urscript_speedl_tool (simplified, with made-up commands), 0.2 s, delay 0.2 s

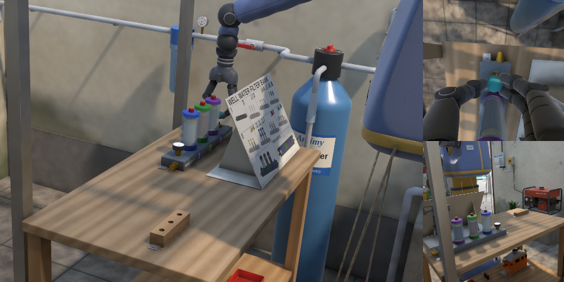R 89 699 2205, -2 100 1, 92 2 -40, 22, tips 0 -23 176, 15 20 178, -15 22 178. Base. Camera 798, 3 35 94, 100 -8 0

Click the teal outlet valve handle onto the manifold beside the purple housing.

speedl(in_tool([0.002, 0.000, -0.038, 0.00, 0.00, 0.00]), a=5)
rq_move(244)
set_thumb([0.000, 0.000, 0.000])
set_index([0.000, 0.000, 0.000])
set_middle([0.000, 0.000, 0.000])
set_base([0.000, 0.000, 0.00])
